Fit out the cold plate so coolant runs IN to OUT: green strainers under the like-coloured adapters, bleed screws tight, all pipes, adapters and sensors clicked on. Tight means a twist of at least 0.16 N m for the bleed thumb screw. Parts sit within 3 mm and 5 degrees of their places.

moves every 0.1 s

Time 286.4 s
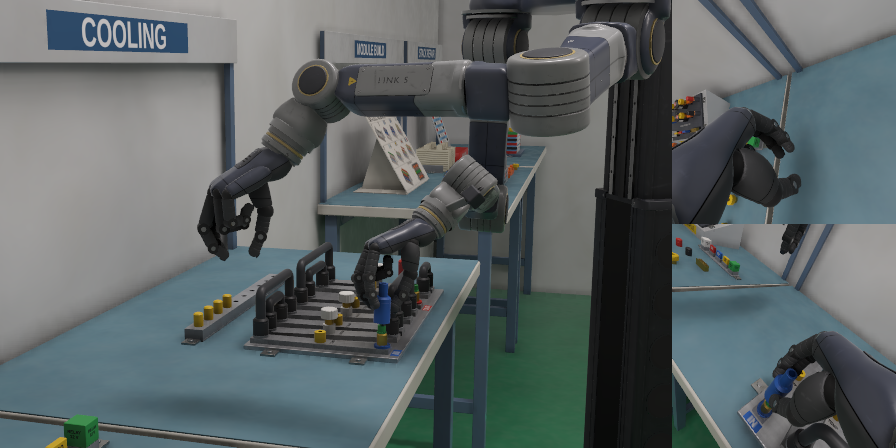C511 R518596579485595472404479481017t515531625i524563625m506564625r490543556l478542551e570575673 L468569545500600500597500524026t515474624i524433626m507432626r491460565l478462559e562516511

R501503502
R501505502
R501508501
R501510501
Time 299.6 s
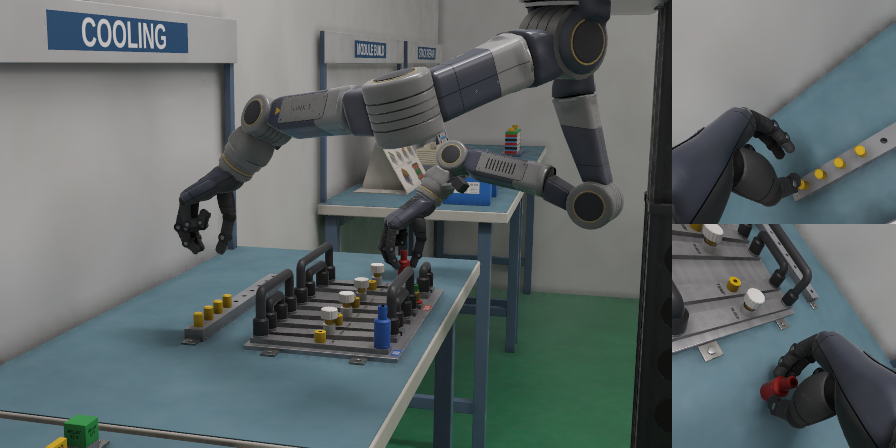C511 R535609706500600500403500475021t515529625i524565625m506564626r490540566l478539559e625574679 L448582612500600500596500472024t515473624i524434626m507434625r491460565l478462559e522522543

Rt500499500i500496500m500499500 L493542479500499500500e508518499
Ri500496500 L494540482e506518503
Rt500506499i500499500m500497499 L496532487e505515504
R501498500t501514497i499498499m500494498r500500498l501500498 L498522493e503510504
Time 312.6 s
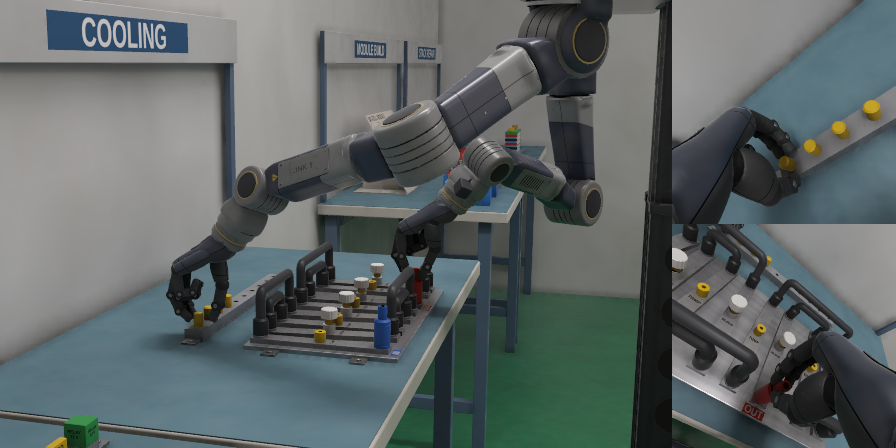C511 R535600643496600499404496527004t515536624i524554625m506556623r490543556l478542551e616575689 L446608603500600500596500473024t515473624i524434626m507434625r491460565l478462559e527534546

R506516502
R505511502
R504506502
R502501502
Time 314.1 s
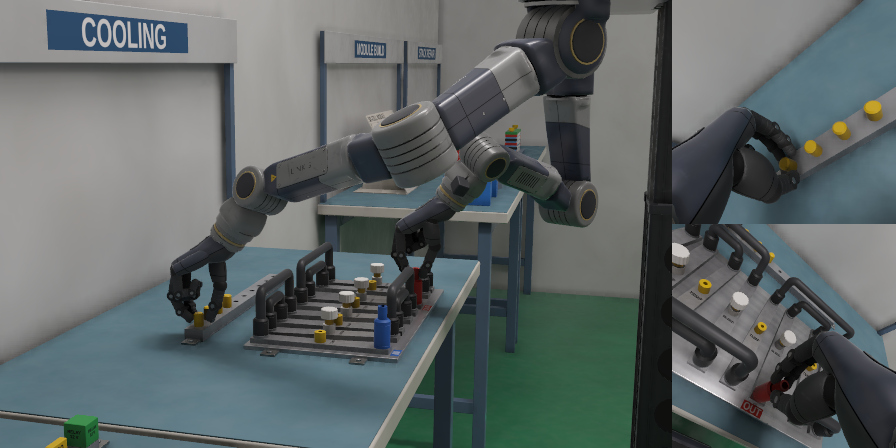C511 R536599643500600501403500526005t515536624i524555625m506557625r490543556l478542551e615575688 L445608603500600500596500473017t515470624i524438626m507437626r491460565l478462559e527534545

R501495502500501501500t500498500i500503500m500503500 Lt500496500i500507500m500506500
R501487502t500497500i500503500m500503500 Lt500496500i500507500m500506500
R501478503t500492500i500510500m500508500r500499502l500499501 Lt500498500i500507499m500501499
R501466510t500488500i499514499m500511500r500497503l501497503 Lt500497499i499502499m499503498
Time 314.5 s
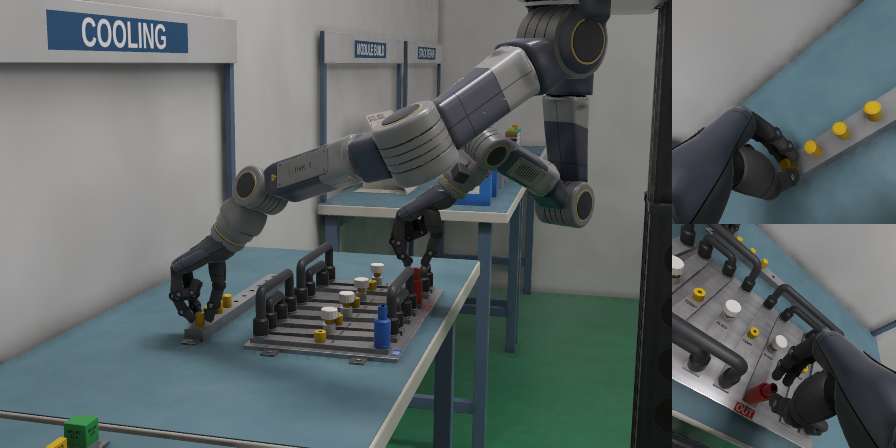C511 R536592644499600501404499527019t515530624i524564626m506564625r490542557l478541551e612575688 L445608603500600500596500473009t515467625i524447626m507440626r491460565l478462559e527534546

R500457520t500491500i500511499r500498506l500499504 Lt500493497i499502498m499505497r499499498l501499498
R499459531i500505500r500499504l500499503 Lt500494498i499500499m500504499r500500497
R499465540t500499501l501499506 L501498500i500502500m500504499r500500497l501500497
R499471547r500500502 L501493500m500505499r500500497l500500498
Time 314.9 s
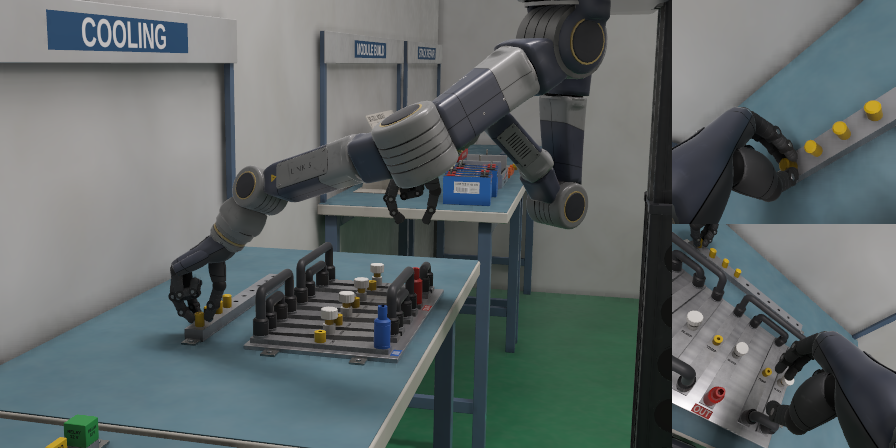C511 R535575659499600500404499527033t515523624i524572625m506571625r490541562l479539557e609575686 L445608603500600500596500473007t516466624i524446625m506441626r490460562l479461557e527534545

R499477551500500500500m500501500r500500502 L502486501i499502499m500505498r500500497l500500498
R499484553r500500502 L502480501500499500500l500499498e498490495
R498488554500500500500r500500502 L504475499500496501500e499488492
R498492554r500500502 L511465496500493500500t500494499i500501500r500499499l500499499
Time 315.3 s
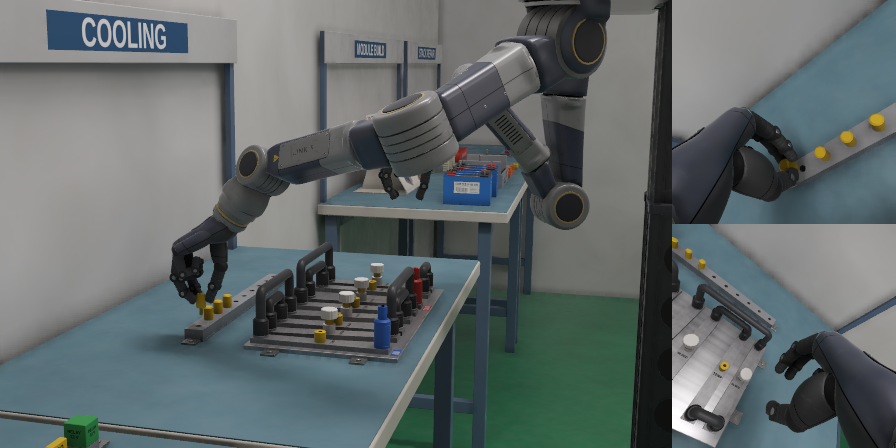C511 R534569679499600500404500527034t515523625i524571625m506571625r490540564l479539559e610575686 L446600603499600500597501476007t516466624i523447625m507441626r490460560l479460554e527530543

R498496552r500500502 L521458494500490500500
R499500542 L533461489500488500500
R500503528 L543470485500488500500t499493498i500502499m499505498r499499499l500499499e520494475
R501502514 L549481483500488500500t499492497m499506497r499499498l500499498e524498476
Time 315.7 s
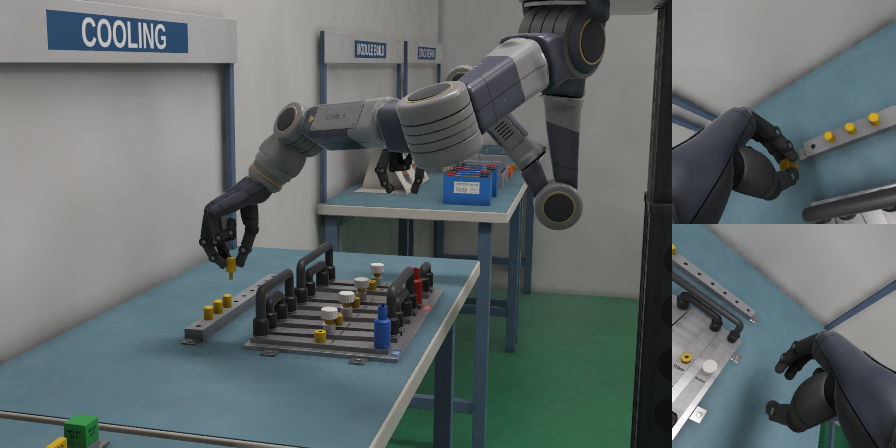C511 R533569698499600500404499527034t515523625i524571625m506572625r490540566l479539559e609575685 L461583598499600500600501494007t515466624i524447625m506441626r490459559l478459553e533527533

L552491482500488499500e527504479
R501500500 L553500482500488499500r500499498l500500498e530509482
L552508482500488499500e533514485
L549517484500488499500e534517489
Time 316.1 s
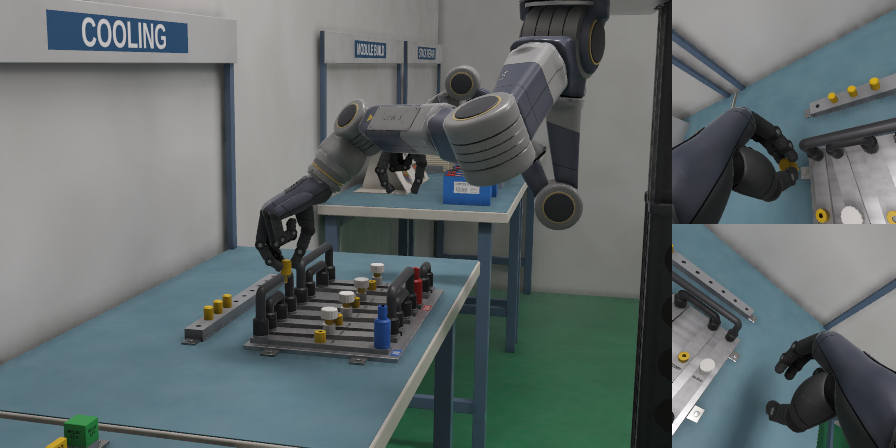C511 R533569698499600500404499527034t515523625i524571625m506572625r490540566l479539559e609576685 L484584590499600500599501513006t515466624i524447625m506441625r490458557l478459551e547531524

L544524486499489499500e532518493
L531525491499491499500e523516498
L517522496500494499500t499494498i499500500m500506498r500499499e512513502
L506513499t499495499m500505498e504507502
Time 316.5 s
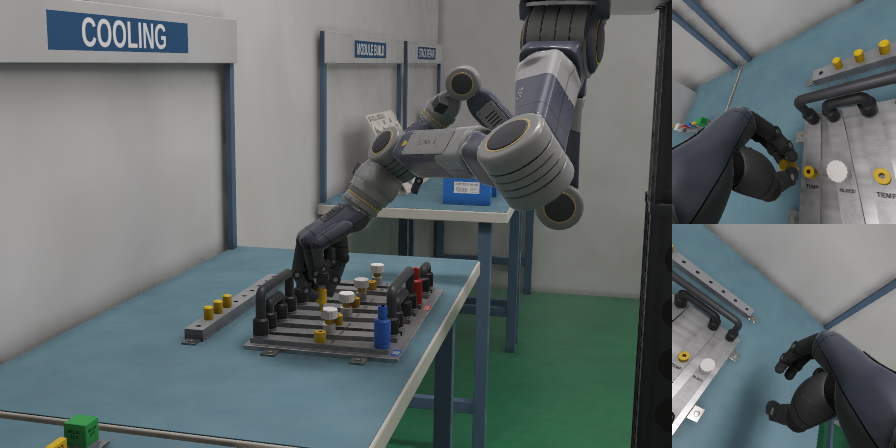C511 R533569698499600500404499527034t515523625i524571625m506572625r490540566l479539559e609575685 L495594586500600500597500524007t515466624i523447625m506441626r490457556l478459551e558537523

L502504500500499500500r500500501l501500501e500502501
L501500500e499500501
hold
hold
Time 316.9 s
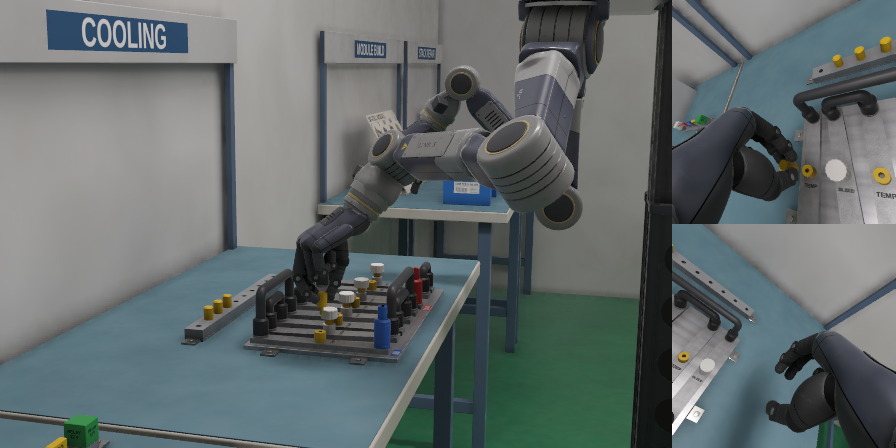C511 R533569698499600500404499527034t515523625i524571625m506572625r490540566l479539559e608576685 L495595586499600500597501525007t515466624i523447625m506441626r490457557l479459552e558538523

hold
L500505501
L500511501
L500513501499500499500
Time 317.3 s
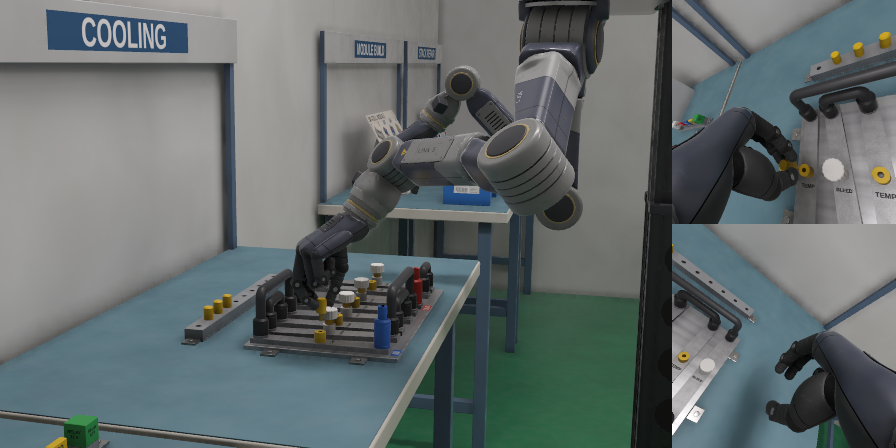C511 R533569698499600500404499527034t515523625i524571625m506572625r490540566l479539559e608576685 L494598586500600500597500525007t515466624i523447625m506441626r490457558l479459552e558539523

L500511501
L500508501
L501505501
L501505501
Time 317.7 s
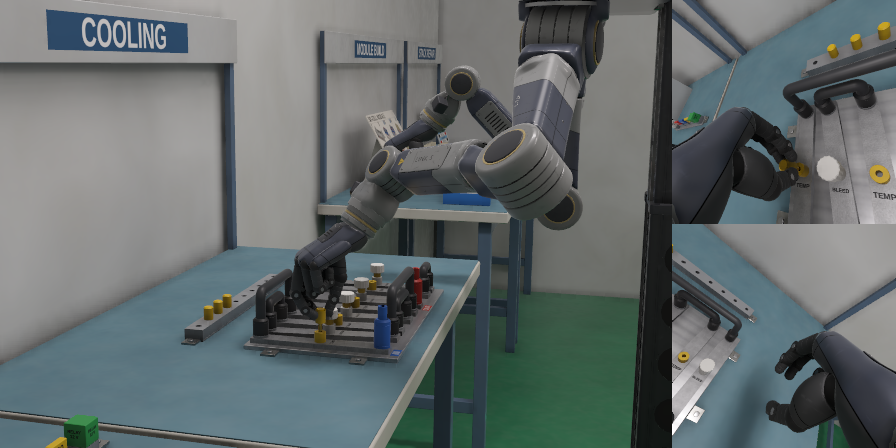C511 R533569698499600500404499527034t515523625i524571625m506572625r490540566l479539559e608576685 L494602586500600499597500525007t515466624i523447625m506441626r490457558l479459552e558541524

L501506500t498494498r500501501l500500501
L501507500
L501506500
L501503500
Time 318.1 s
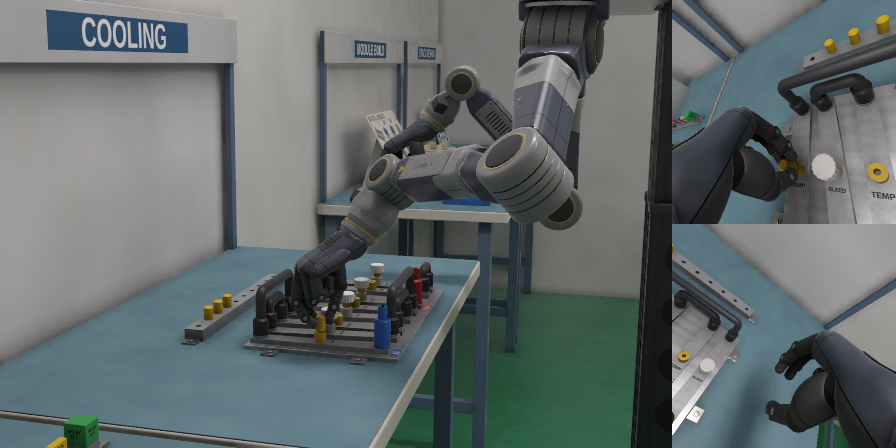C511 R533569698499600500404499527034t515523625i524571625m506572625r490540566l479539559e608576685 L494604586500600499597500525007t514466624i523447625m506441626r490458558l478459553e559542525

hold
hold
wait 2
Lt499497499m500503499
L501500500500499500500t499500500m500501500
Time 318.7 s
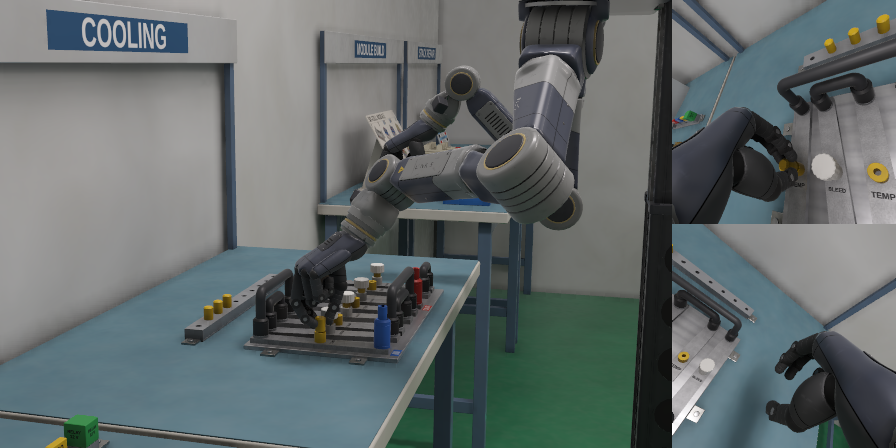C511 R533569698499600500404499527034t515523625i524571625m506572625r490540566l479539559e608576685 L494605586500600499597500525007t514466624i523447625m506441626r490458559l478459553e559542525

L501500500500500500500t500502500i500498500m500498500
L501498500t500503500i500497500m500497500
L501490499t500504500i500495500m500496500
L499483499t500506500i500489500m500494499r500500502l500500501e496491496
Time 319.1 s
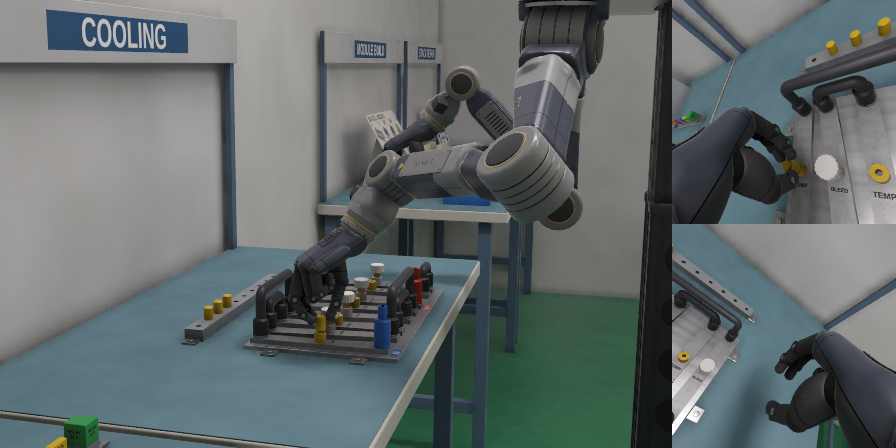C511 R533569698499600500404499527034t515523625i524571625m506572625r490540566l479539559e608576685 L494602586501600499597500525015t514470624i523443625m506437626r490458559l478459553e559541525

L492490497t500503500r500500503
L487502496t501502500r500500504l501503503
L490510497l501502503
L498513499m500501500r500500502l500501502
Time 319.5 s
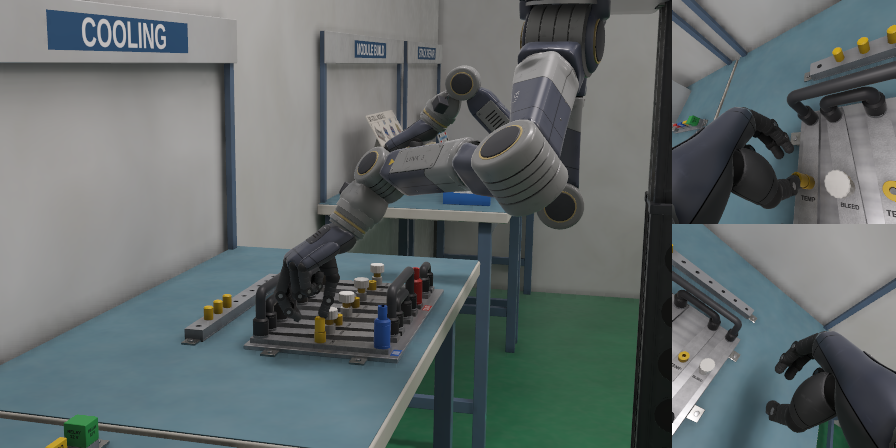C511 R533569698499600500404499527034t515523625i524571625m506572625r490540566l479539559e609575685 L490602585500600500597500525027t513476624i523434625m506433625r490458563l479461556e557539525

L501514499m500501500r500500502l500500502
L500512499t502497500
L499505498t503497501l500500502
L501498498r500501501
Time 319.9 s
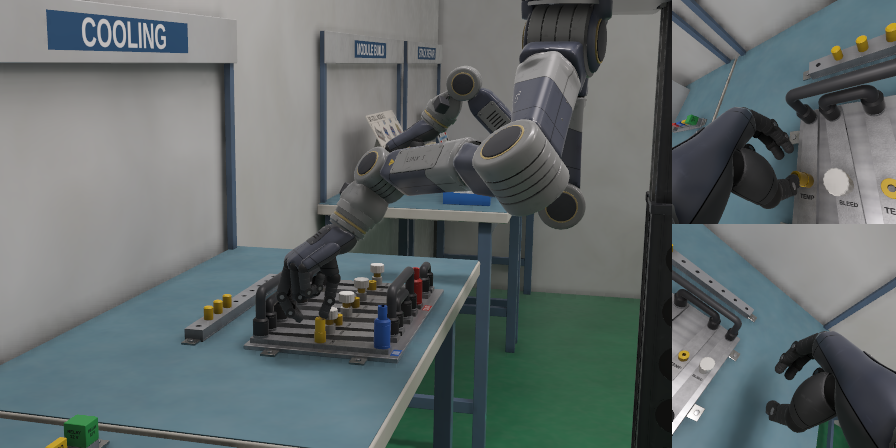C511 R533569698499600500404499527034t515523625i524571625m506572625r490540566l479539559e609575685 L490602585501600500597499525025t514474624i523434625m506434625r490458564l478461558e556540525

L509498502t503497501l500500502
L517501506t503497500r500501501
L515507505e505503500
L507511502t500501500
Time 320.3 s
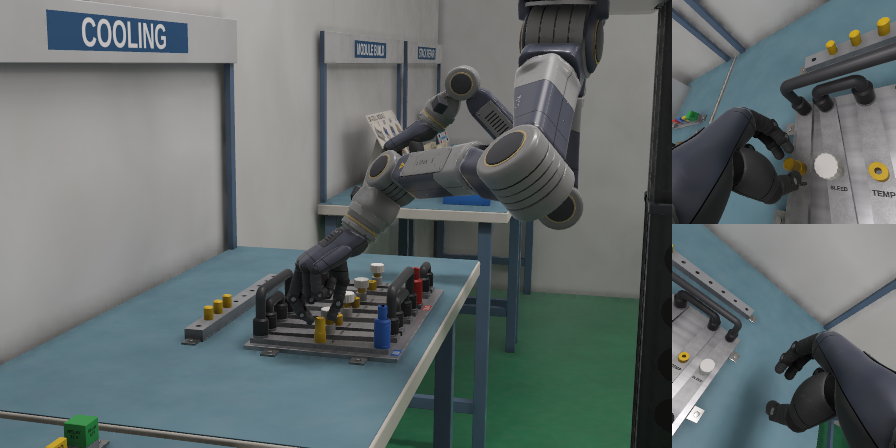C511 R533569698499600500404499527034t515523625i524571625m506572625r490540566l479539559e609575685 L494603586501600500597499525022t517471625i523434625m506434625r490460566l478461560e559541525

L502508500t498502500
hold
hold
hold
L501499501t500495500i501502501m500504501
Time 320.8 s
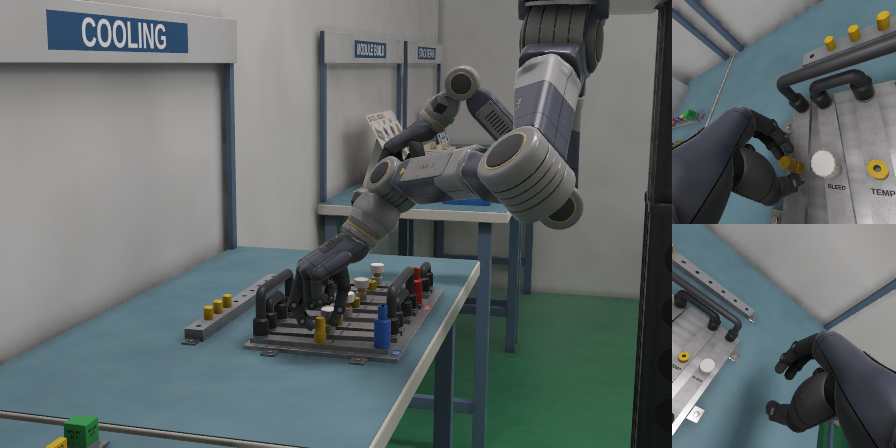C511 R533569698499600500404499527034t515523625i524571625m506572625r490540566l479539559e609575685 L495605586501600499597500525024t515473625i523434625m506434625r490460566l478461560e559541525

Li501503501
Lt500495500i500504500m500505500
Lt500495500i500506500m500506500
Lt500495500i500506500m500506500
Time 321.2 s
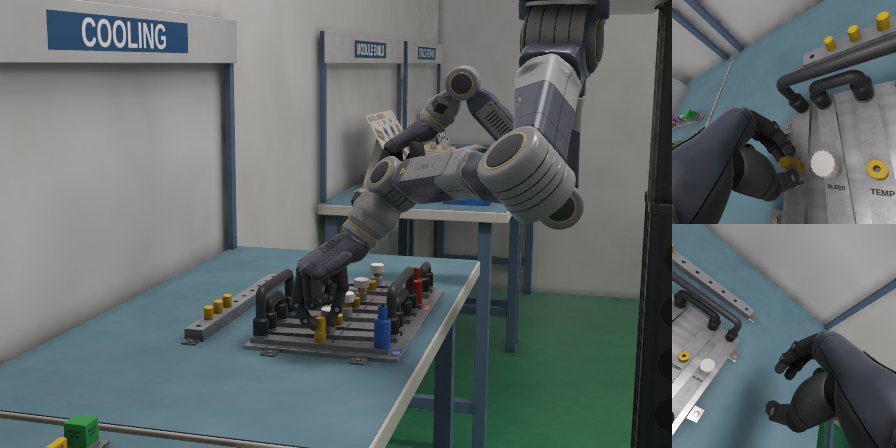C511 R533569698499600500404499527034t515523625i524571625m506572625r490540566l479539559e609575685 L495605586500600499597500525013t515467625i524438626m506439626r490460566l478461560e559541525

Lt500495500i500506500m500501499
Lt499500500i500507500
Lt500498499i500504499m500502498
Lt500493498i499503498m500507498l501500499
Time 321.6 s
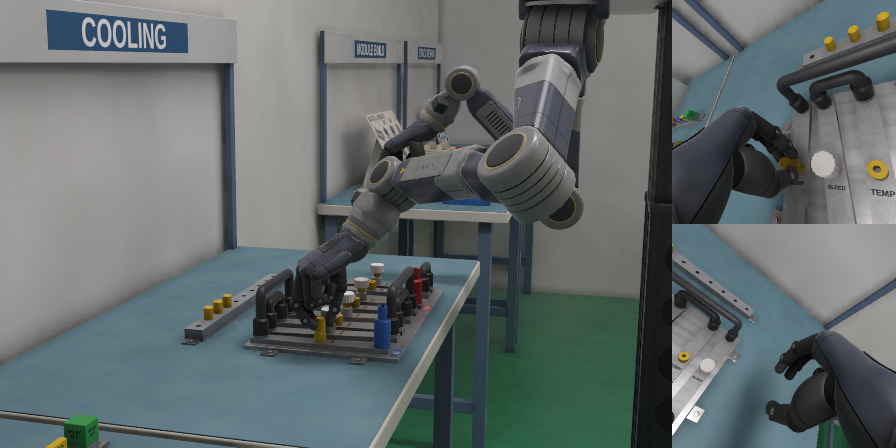C511 R533569698499600500404499527034t515523625i524571625m506572625r490540566l479539559e609575685 L495605586500600499597500525009t515465625i525444626m506439626r490460566l478461560e559541525

Lt501488496i498504497m500509497r500500497l501500497
Li498505498m500508498
L502497500r500500497l501500497
L501496500r500500497l501499497
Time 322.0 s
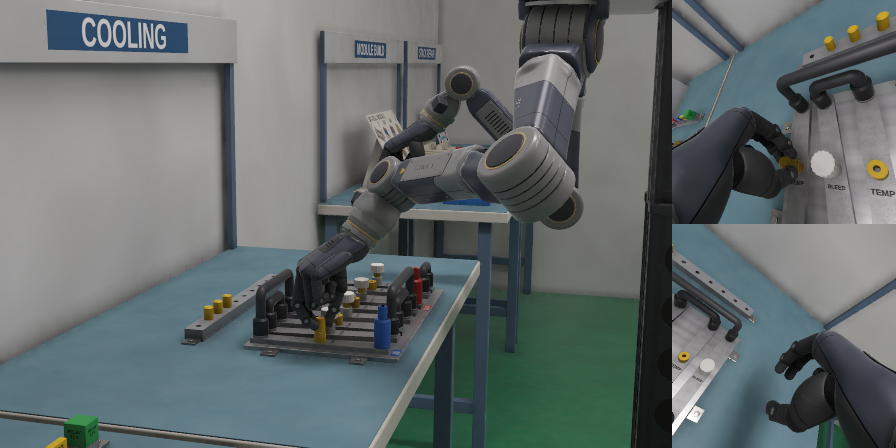C511 R533569698499600500404499527034t515523625i524571625m506572625r490540566l479539559e609575685 L495605586501600499597500525007t516464624i524443625m506440626r490460563l479461557e559541525

Lt501489496m500509496
Lt501487496i499507498r500500497l500500498
Lt501485495i499507497m499509496r500500497l500500498
Lm499509496l500500498
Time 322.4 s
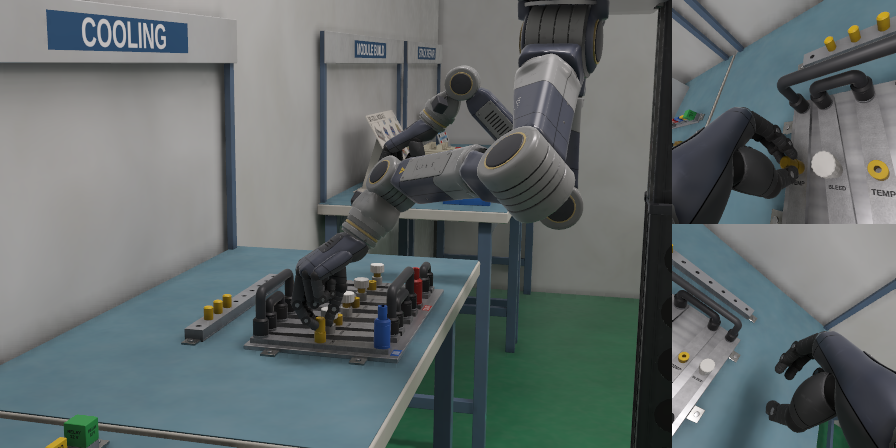C511 R533569698499600500404499527034t515523625i524571625m506572625r490540566l479539559e609575685 L495605586501600499597500525007t516464624i524444626m506441626r490460559l479460554e559541525

Lt500489496i499505498m500507497
Lt500496499i499502500m501502499r500500501l500500501
Lt500501500i500499500m501499500
Lt500502500i500498500m500498500
L502496501t500503500i500496500m500497500
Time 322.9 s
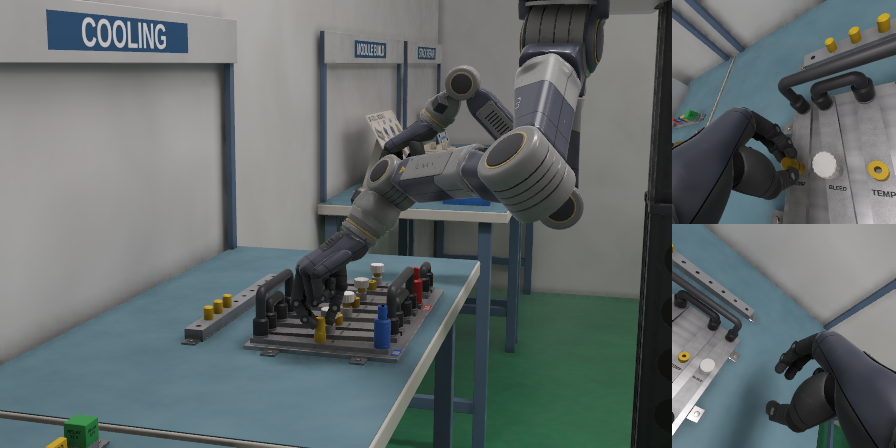C511 R533569698499600500404499527034t515523625i524571625m506572625r490540566l479539559e609575685 L494604586500600500597500525011t516466625i525442626m507438627r491460559l479460554e559541525

L501488501500502500500t500504500i500496500m500496500
L499478502500504500500t500506500i499492500m500493499r500500502l500500502
L489468507500506500500m499496499l500501504
L478463514500510500500m499499499e473481500
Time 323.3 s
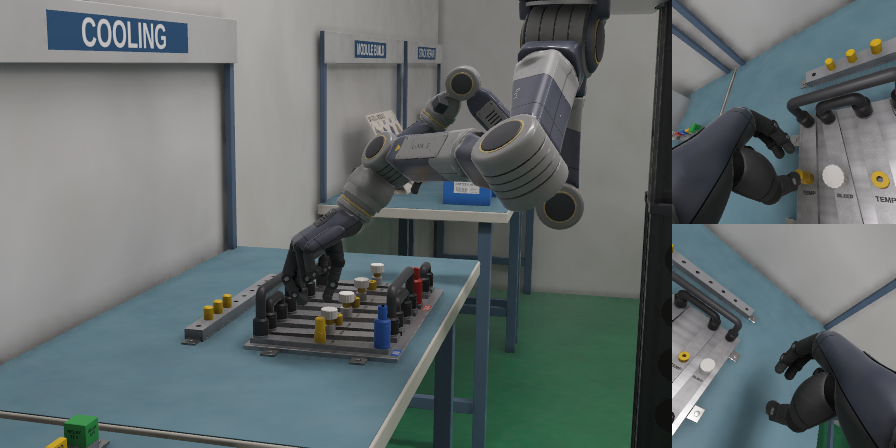C511 R533569698499600500404499527034t515523625i524571625m506572625r490540566l479539559e609575685 L491594588500600500598500517024t516472625i524434626m506432626r491460561l478461557e556538524

L467470520500512500500t499501500i500499500r500500502l500500503e464480506
L459481525500512500500m500501500e461484514
L455491528500512501500r500500502l501500502e462489520
L454498528500512501500r500500502e465491523
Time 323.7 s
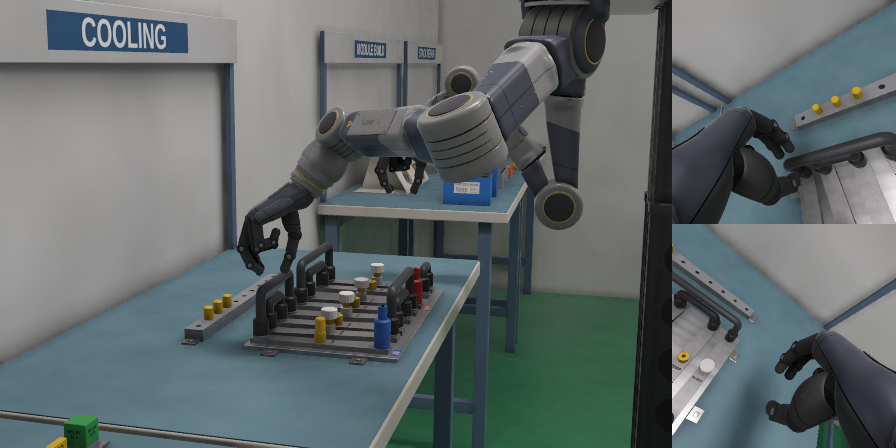C511 R533569698499600500404499527034t515523625i524571625m506572625r490540566l479539559e609575685 L475587598500600499600500501024t515473625i524434626m506433625r491460563l478461559e540530529

L454505527501512501500e468494525
L455512526501512501500r499500502e471497528
L458520524500512501500e475501530
L463525521500511501500e479503530
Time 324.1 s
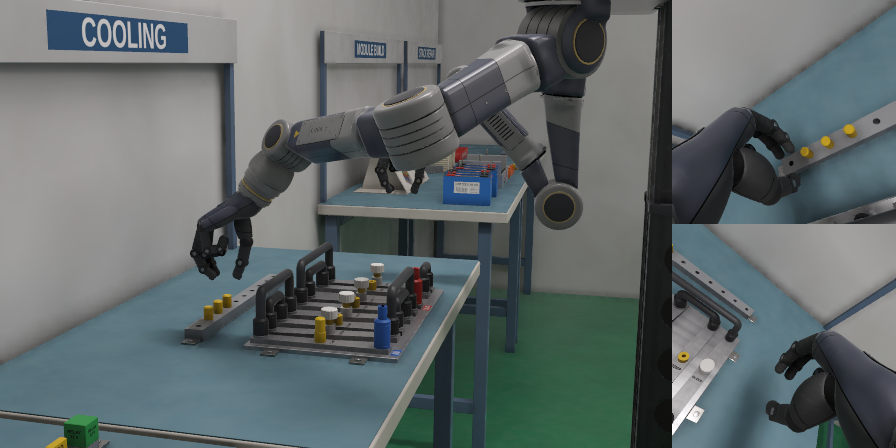C511 R533569698499600500404499527034t515523625i524571625m506572625r490540566l479539559e609575685 L453593611500600500598499480024t515473625i524434626m506433626r490460565l479461560e527528541

L475526513500509501500
L488523506500506501500
L497514501500503501500
hold
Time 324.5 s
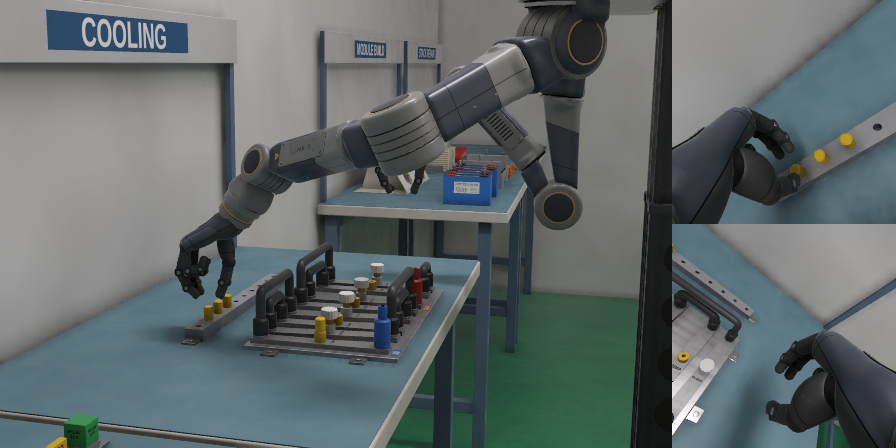C511 R533569698499600500404499527034t515523625i524571625m506572625r490540566l479539559e609576685 L447601614500600500596500473024t515473625i524434626m506433626r490460566l479461560e523531548

hold
hold
L502508499
L503514498
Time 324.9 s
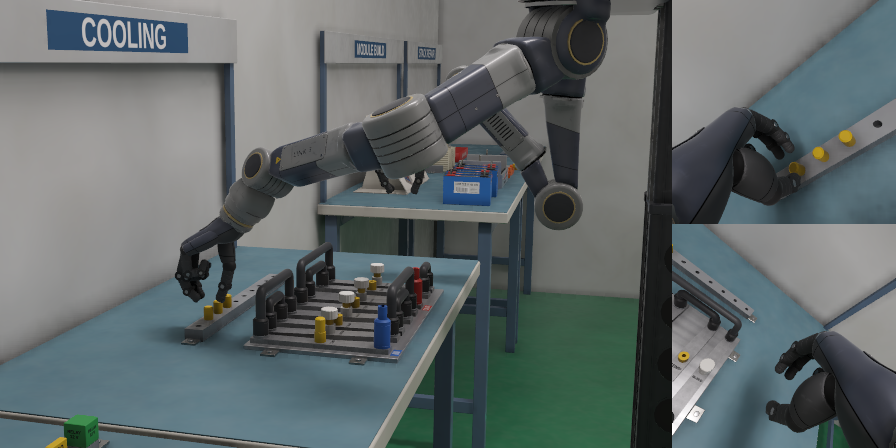C511 R533569698499600500404499527034t515523625i524571625m506572625r490540566l479539559e609576685 L447602613500600500596500473024t515473625i524434626m506433626r490460566l479461560e524532548

L502516498
L501514499
L502509500
hold
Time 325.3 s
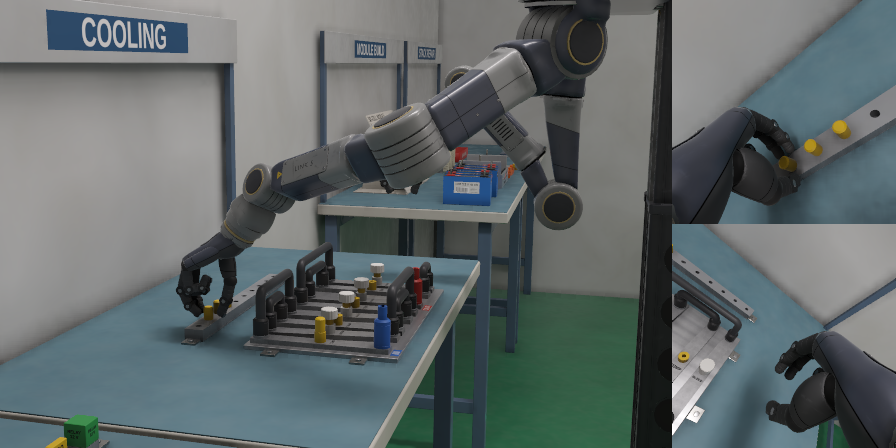C511 R533569698499600500404499527034t515523625i524571625m506572625r490540566l479539559e609576685 L448608613500600500596500473024t515473625i524434626m506433626r490460566l479461560e525535549

L501499500
hold
Lt500495500i500505500m500505500
Lt500494500i500506500
Lt500494500i500506500m500506500
Lt500494500i500506500m500506500
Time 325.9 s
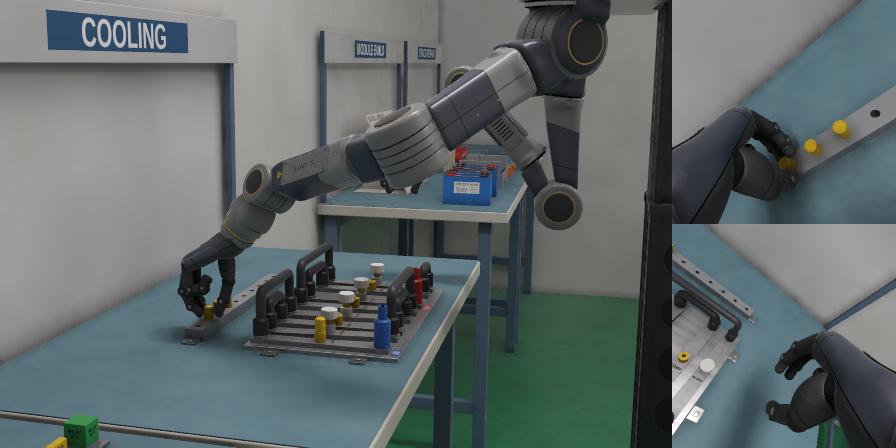C511 R533569698499600500404499527034t515523625i524571625m506572625r490540566l479539559e609576685 L448608613500600500596500473013t515467625i524439626m506438626r490460566l479461560e525535549

Lt500495500i500506500m500506500
Lt500499499i500506499m500501499
Lt500500499i500507500
Lt500493498i499502499m500504498
